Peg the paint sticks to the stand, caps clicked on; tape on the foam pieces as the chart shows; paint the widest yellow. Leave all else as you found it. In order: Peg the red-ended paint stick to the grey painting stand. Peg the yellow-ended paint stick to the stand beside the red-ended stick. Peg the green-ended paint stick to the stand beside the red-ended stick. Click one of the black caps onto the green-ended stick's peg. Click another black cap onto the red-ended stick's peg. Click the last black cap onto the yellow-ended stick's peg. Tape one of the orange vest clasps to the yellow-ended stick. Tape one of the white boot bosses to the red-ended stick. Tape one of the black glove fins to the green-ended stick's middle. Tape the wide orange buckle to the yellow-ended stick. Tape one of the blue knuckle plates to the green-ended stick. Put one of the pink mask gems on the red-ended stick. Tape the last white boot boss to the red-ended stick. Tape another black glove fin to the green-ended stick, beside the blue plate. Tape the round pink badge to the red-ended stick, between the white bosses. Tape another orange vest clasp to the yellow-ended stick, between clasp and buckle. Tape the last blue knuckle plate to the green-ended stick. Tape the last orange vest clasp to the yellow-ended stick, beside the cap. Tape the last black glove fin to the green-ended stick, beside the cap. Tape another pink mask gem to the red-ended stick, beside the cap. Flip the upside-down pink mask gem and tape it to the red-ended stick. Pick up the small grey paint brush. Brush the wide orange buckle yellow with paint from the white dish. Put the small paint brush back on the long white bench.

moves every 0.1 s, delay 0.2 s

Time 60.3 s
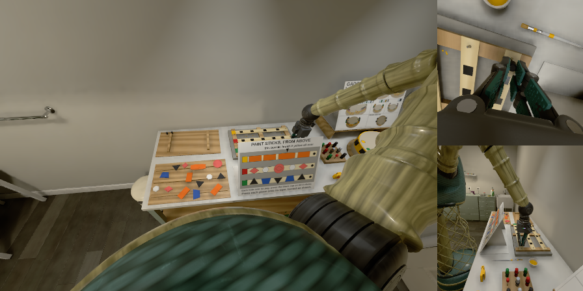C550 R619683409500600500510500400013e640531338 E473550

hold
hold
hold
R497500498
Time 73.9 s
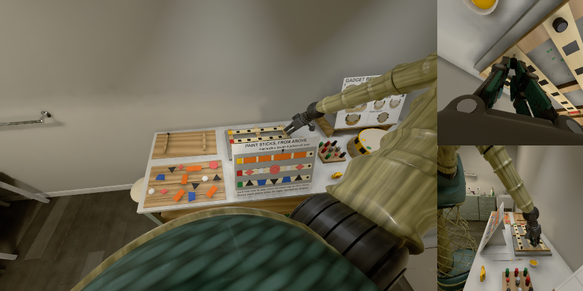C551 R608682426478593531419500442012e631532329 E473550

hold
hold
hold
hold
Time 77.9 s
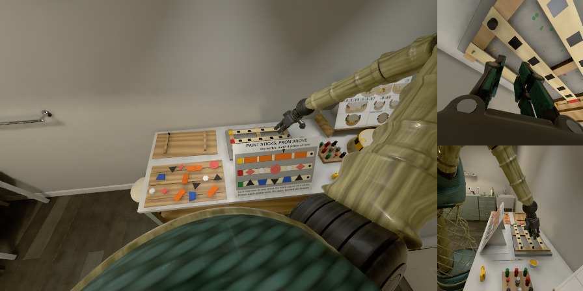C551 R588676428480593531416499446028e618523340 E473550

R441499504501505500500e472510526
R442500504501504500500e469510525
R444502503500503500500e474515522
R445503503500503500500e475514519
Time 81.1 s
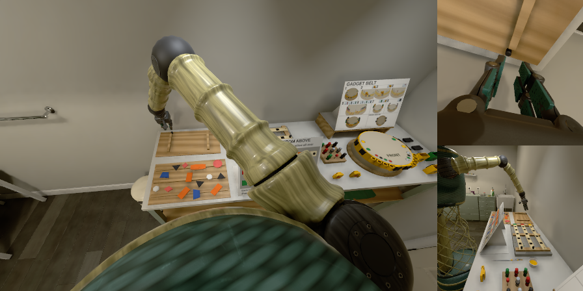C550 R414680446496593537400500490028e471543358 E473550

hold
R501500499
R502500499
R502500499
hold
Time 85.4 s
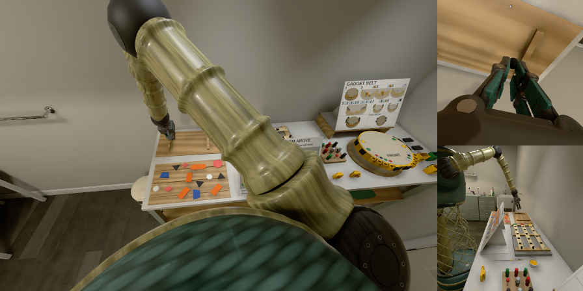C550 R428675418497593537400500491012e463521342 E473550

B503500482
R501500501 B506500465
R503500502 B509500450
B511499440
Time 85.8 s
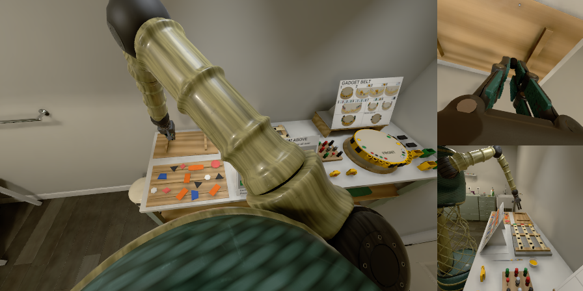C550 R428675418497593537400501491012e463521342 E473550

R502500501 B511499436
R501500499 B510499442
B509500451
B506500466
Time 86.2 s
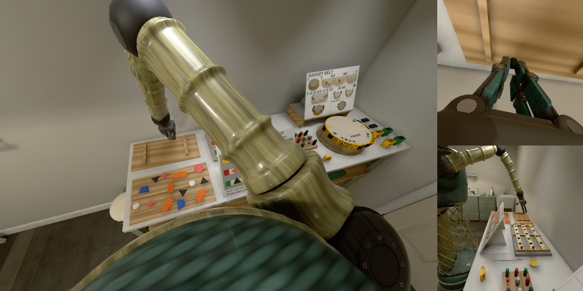C550 R428675418496593537400500490012e464521342 E473550

R498500499 B503500483
R497499499
R497499498
hold
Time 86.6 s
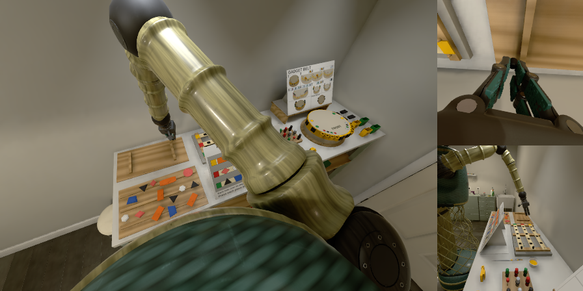C550 R428675418496593537400500490012e463521342 E473550

hold
hold
R507500503 B500500500
R515500507
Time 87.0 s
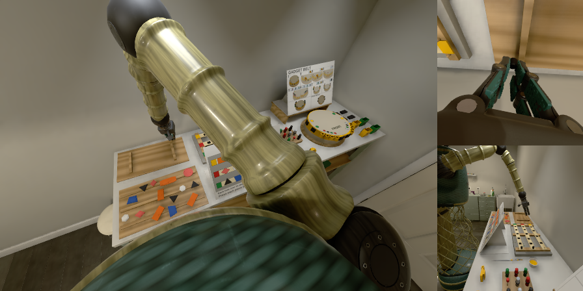C550 R428675418497593537400500491012e463521341 E473550

R529500513
R542501519
R550501523
R554501525
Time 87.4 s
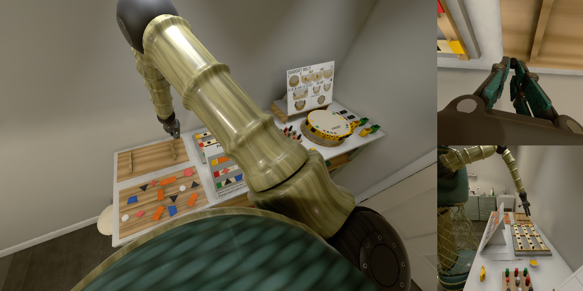C550 R439675423497593537400500491012e469520347 E473550

R555501524
R555501524
R554501525
R555501526
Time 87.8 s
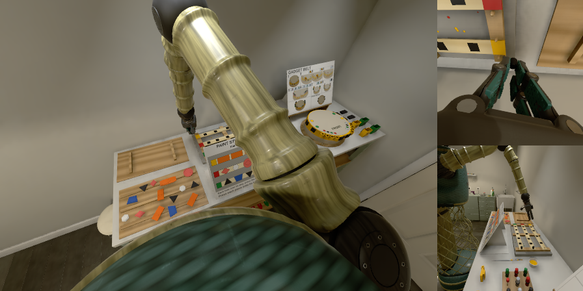C550 R460676432496593537400500490012e481519355 E473550

R556501525
R556501525
R555501525
R554501524
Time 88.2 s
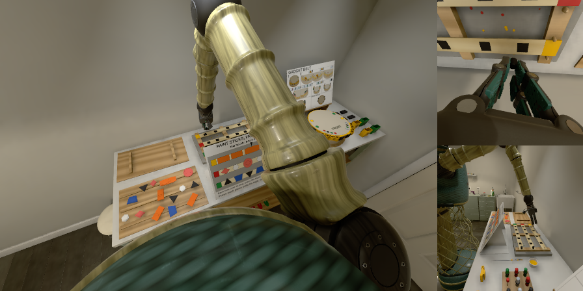C550 R486676444496593537400500490012e505519367 E473550

R555501524e556505517
R555500525e559506515
R555500525e560508513
R555501524e561510510
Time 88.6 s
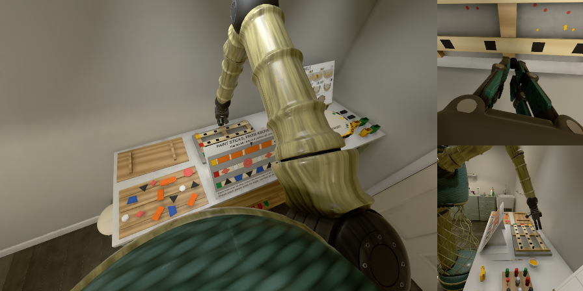C550 R510677455496593537400500490012e529521375 E473550

R554501524501500500500e562513507
R554500524
R551500523
R546500521
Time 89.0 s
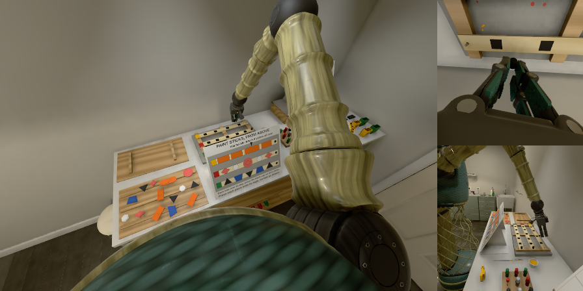C550 R533677466496593537400500490012e556526378 E473550

R533500515
R521499509
R509499504
hold
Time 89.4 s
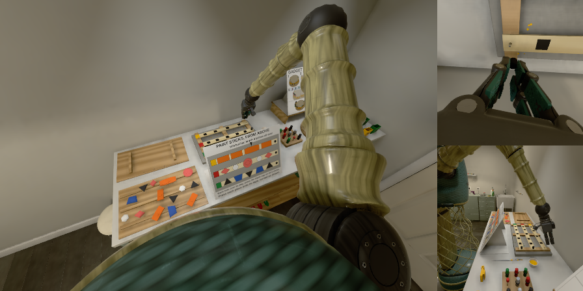C550 R548678472496593537400500490012e573532377 E473550

hold
hold
R500500495
R501502491
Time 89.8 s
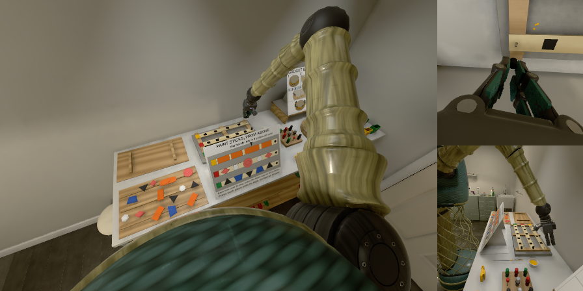C550 R549678473496593537400500490012e573533378 E473550

R501504490
R501505490
R501506493
R500505497
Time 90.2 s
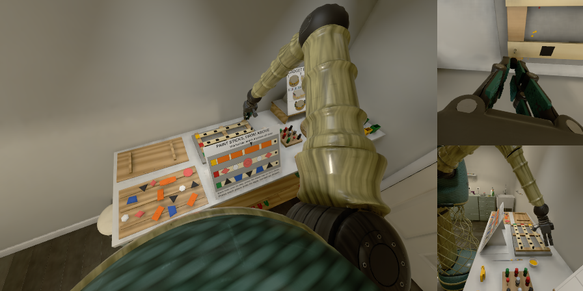C550 R550680469496593537400500490012e572531377 E473550

R500504499
hold
hold
hold
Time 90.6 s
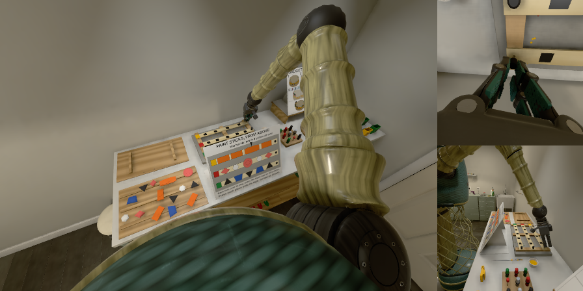C550 R550682468496593537400500490012e571532378 E473550

hold
R499501499
R499503499
R499505499
R499506499
R500507499
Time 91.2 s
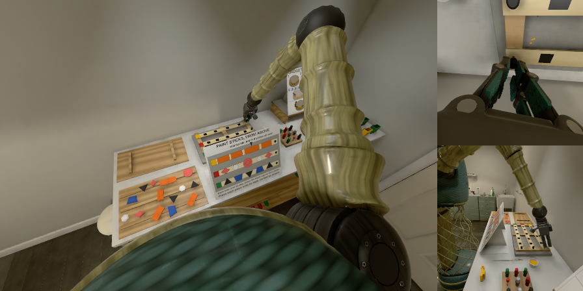C550 R550682468496593537400500490012e570533378 E473550

R499509499
R499508498
R499508498
hold
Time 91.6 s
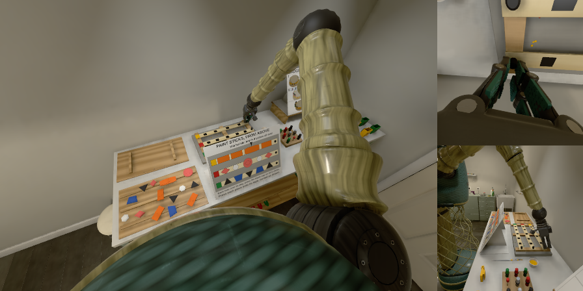C550 R550685469497593537400500490012e570534379 E473550

hold
R499505498
R499502498
R499500498
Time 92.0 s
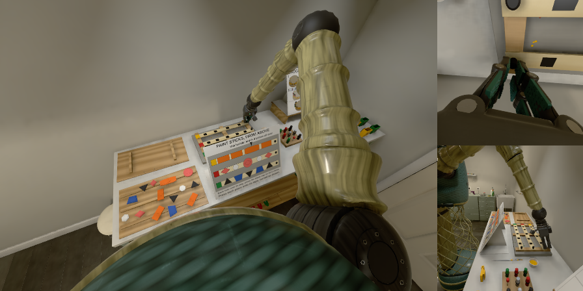C550 R550685469497593538400500490012e569535379 E473550

R499497498
hold
hold
R499496498500500500515
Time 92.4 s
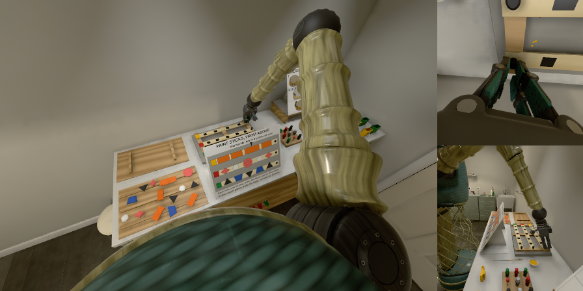C550 R550685468496593538400500490012e569534378 E473550

hold
hold
hold
R500496500e506499499
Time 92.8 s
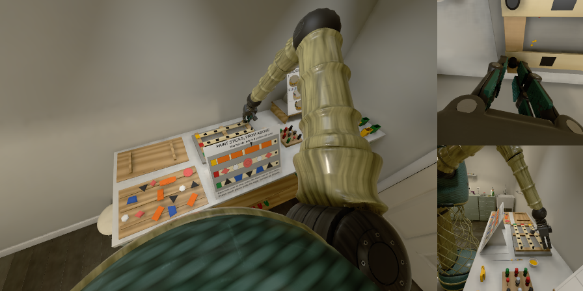C550 R550684468496593538400500490028e569534379 E473550

R499489500
R494480495499500500500
R484474487497499500500
R471478477495498499517
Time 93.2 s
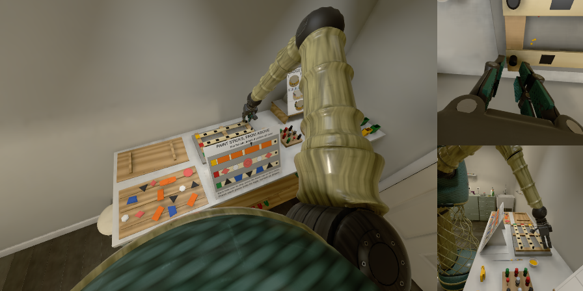C550 R550681468496593537400500490028e571530377 E473550

R460489467494497499500
R453498460493496499500
R451500458492496499500e473486497
R452501457492497499500e474489497
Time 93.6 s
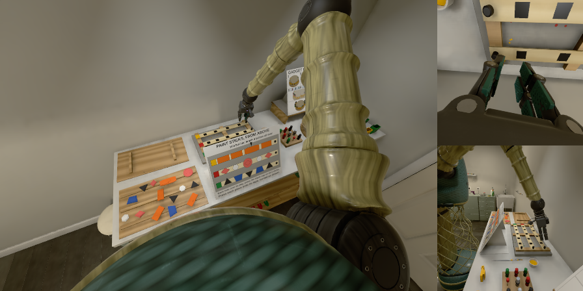C550 R537674457496595531401500487045e562521375 E473550

R453501457493497499500e472490497
R452500457493496499500e469490497
R452500457493496499500e468491496
R453501456494497499500e467492495
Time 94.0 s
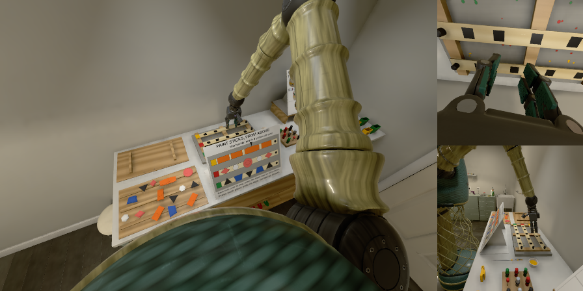C550 R517674439496598521402500482045e549515373 E473550

R455502455495498499500e466493494
R455501456495498499500
R455501456495498499500
R455502455495497499500
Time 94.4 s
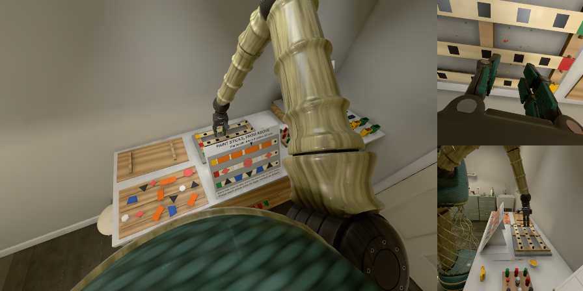C550 R497675420497599513402500478045e533512371 E473550

R455502454495498499500
R456502454496498499500e463497489
R457502453497498500500
R457502453497498500500
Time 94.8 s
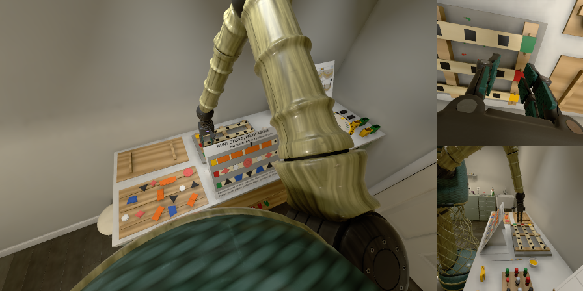C550 R478676401499600506403501475045e515509366 E473550

R458502453497499500500
R457502453497499500500
R459503453e460500479
R459503452499499500500e459500476
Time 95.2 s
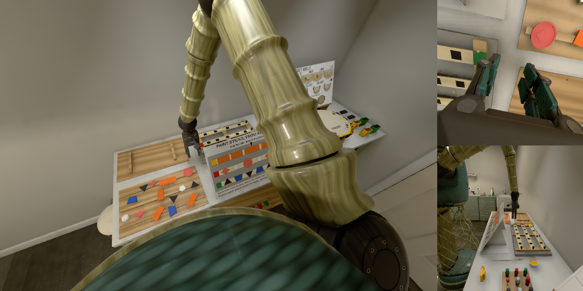C550 R462677384499600503404500473045e501508360 E473550

R459503451499499500500e458501474
R460503452e459501472
R460503451499500500500e460502470
R461503453e464503470
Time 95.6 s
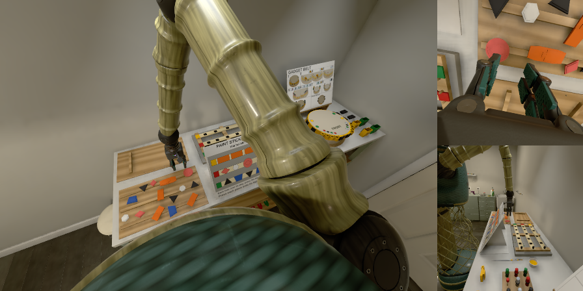C550 R442679361500600501404501472045e477508346 E473550

R464503456499500500500e467503470
R471503464
R479501475
R488500486
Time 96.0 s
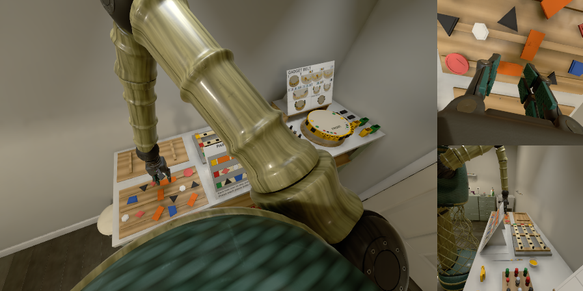C550 R426680342501600501404501472045e462509333 E473550

hold
R500500500
hold
hold
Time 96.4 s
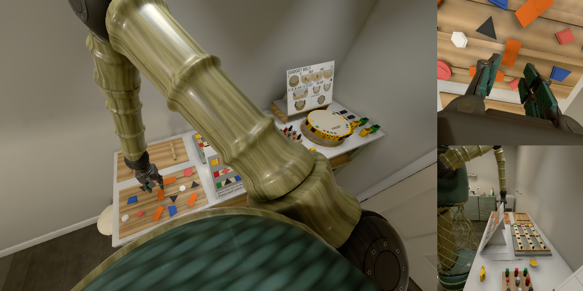C550 R422681336501600501404501472045e460510330 E473550

R501505499496499499500
R502512497492499497500
R504521497488500496500
R504526496487499495500
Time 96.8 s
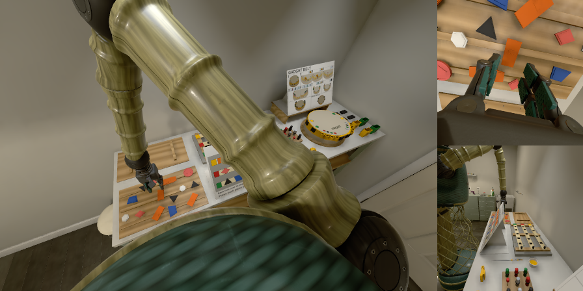C550 R422682337502600497404501471045e464514338 E473550

R504523495490499496500
R502517495494500498500
R501512495
R501510497500500500478
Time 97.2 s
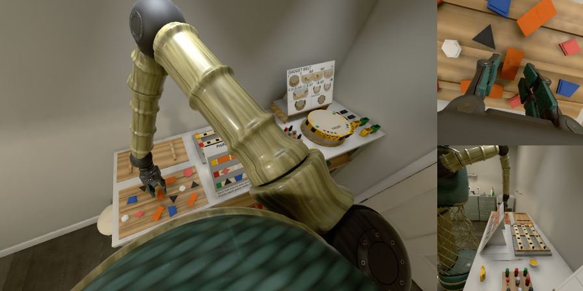C550 R423691334508598482405502470045e469526349 E473550

R500506499500500500500
hold
hold
R500499500
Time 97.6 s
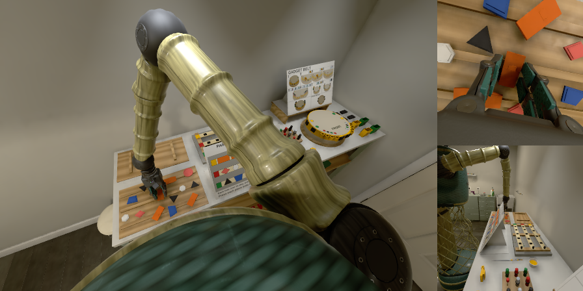C550 R424695333508598480405502470030e469530352 E473550

R500492501
R500482504500499500500e510487502
R503468509501497500500e519476503
R508460517501493501500e526469504
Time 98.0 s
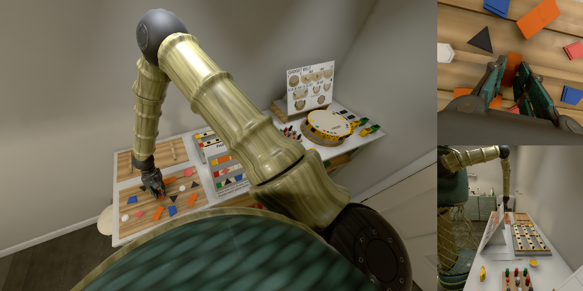C550 R424693334508598480405502470024e471527352 E473550

R518470533501484501500e531479511
R526487549502477501500e535494520
R530498558503474502500e537503525
R530500559503474502500e537505524
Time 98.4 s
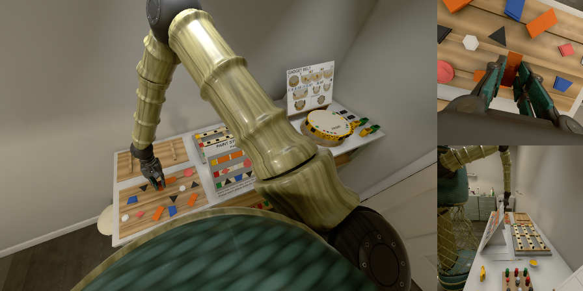C550 R429680345510598483411501455024e484519357 E473550

R531500558503474502500
R531500557503473503500
R531500558502473503500
R531501559502473503500e545511522
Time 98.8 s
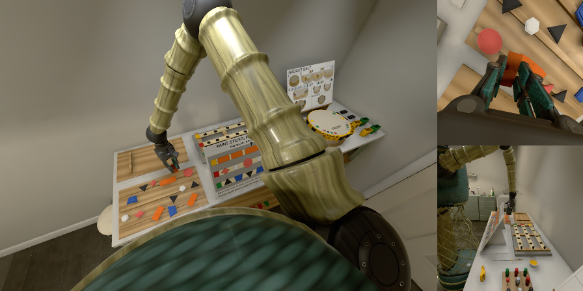C550 R440679366512599490431501428024e496520364 E473550

R531501558502474503500e547513521
R531500557502474503500e549515519
R531499557502474503500
R530500557501473504500
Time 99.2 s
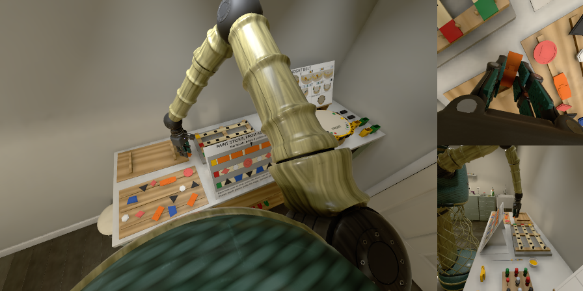C550 R455679394509600497469500405024e522527376 E473550

R530500557500473504500
R530500557500474503500e548527512
R529501554500475503500
R527503549500477503500
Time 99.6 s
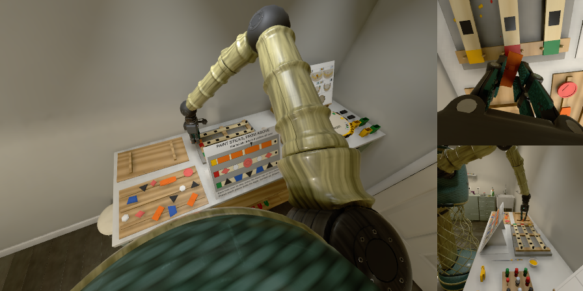C550 R468679418504600500509499400024e543537382 E473550

R518507533500484502500
R508511516501492501500
R501508505501497501500
R499502501
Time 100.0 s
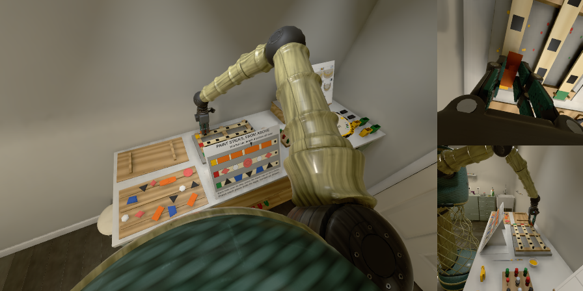C550 R477681436501600499536499407024e552547384 E473550

hold
hold
R498505498
R496510496
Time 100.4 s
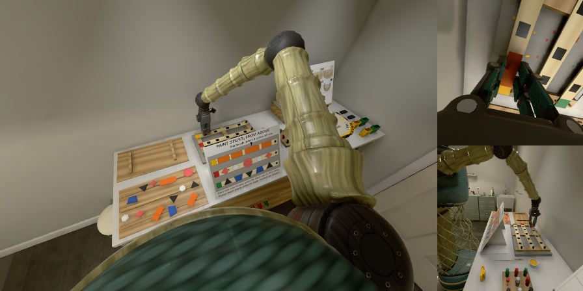C550 R478683437500600500538500407024e553547384 E473550

R497511496
R498509498500500500515
hold
R500501500
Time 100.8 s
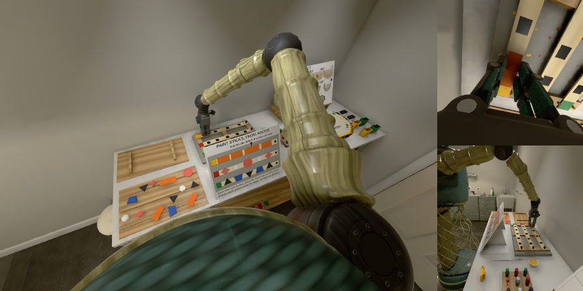C550 R477686436500600500538500407024e551549385 E473550

hold
hold
R500497499e503500500
R500495500e503499500
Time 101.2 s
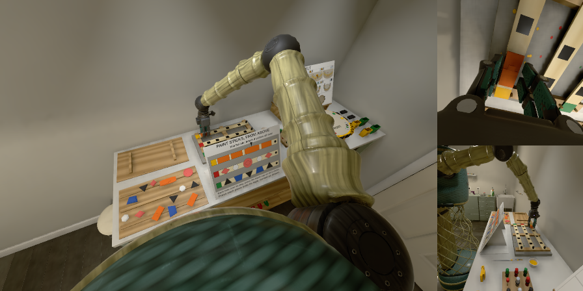C550 R477687436500600500538500407039e551550385 E473550

R500494500e502496499
R499494499e501496499
R499496499e501499500
hold
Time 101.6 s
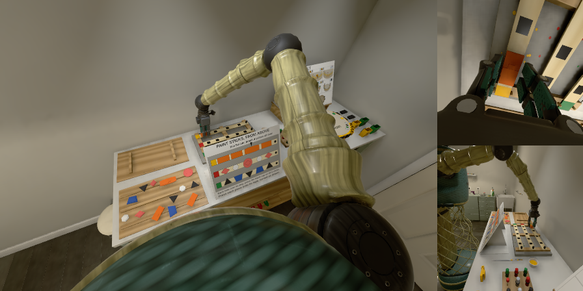C550 R477685436500600500538500407039e552549384 E473550

hold
R500500500500500500475
hold
hold
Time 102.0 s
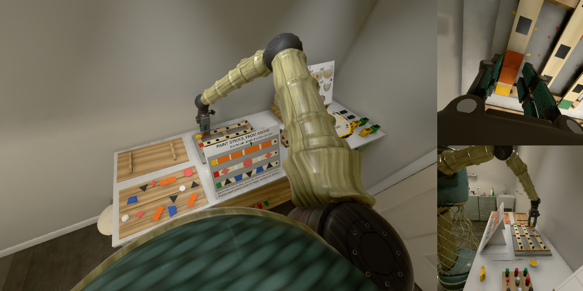C550 R477685436500600500538500407038e552549384 E473550

hold
R499500499
R499502499
R500505499
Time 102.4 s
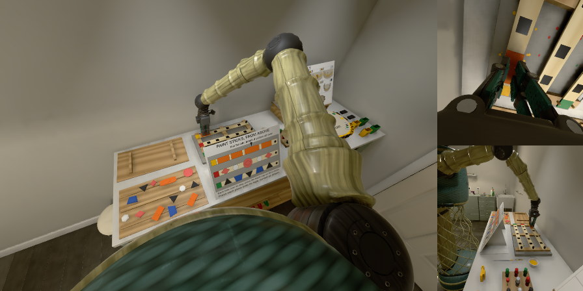C550 R477685436500600500538500407014e552549385 E473550

R500506500
R500505500
hold
hold
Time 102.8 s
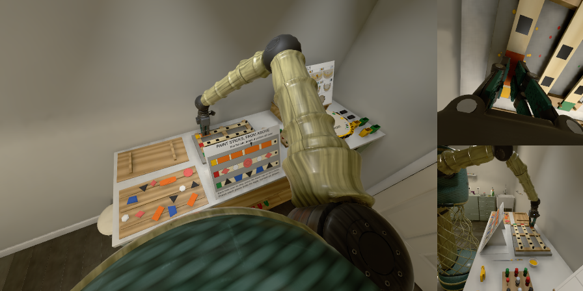C550 R477687436500600500538500407014e551550385 E473550

R500496500
R499488498
R495480487500499500500
R491479471500498500530e502478495
